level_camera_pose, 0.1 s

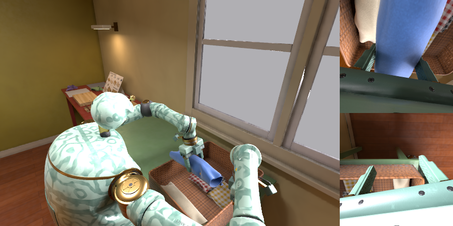R 248 581 431, 5 99 -16, -61 -10 -78, 89. L 119 592 675, 22 97 -14, 79 -9 60, 72. Base. Camera 819, 0 43 90, 100 0 0
R562645358505599484439490422089 L530648419522597486579491560072 B500500500

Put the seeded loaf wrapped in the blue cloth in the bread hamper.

L530648419521597486579491560070
